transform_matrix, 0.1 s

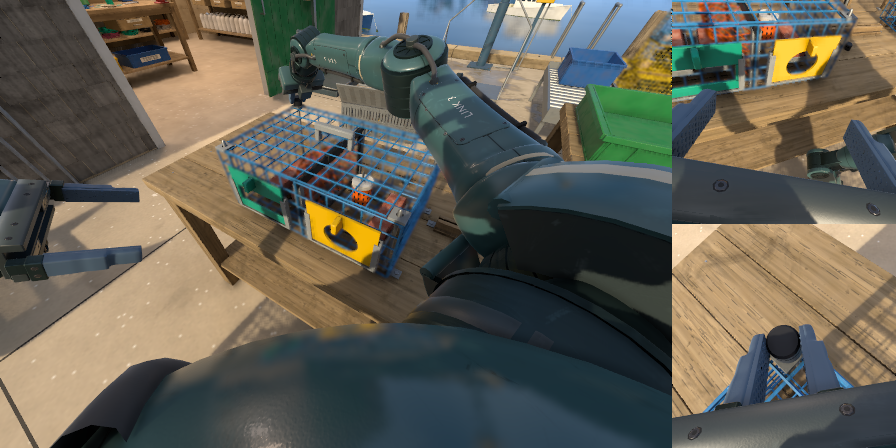R 763 -424 229, 67 -18 -72, -26 -96 0, 27. L 424 40 271, -11 -89 -44, -99 13 -2, 110. Base. Head -38 48. Camera 91 -48 497, 53 -41 -74, -62 -79 0
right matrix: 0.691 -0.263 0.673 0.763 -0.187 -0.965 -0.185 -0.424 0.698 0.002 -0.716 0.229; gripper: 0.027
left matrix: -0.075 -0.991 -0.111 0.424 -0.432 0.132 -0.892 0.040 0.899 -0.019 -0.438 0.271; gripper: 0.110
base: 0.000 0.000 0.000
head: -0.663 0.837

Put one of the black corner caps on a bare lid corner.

right matrix: 0.692 -0.263 0.672 0.763 -0.187 -0.965 -0.185 -0.424 0.697 0.002 -0.717 0.229; gripper: 0.042
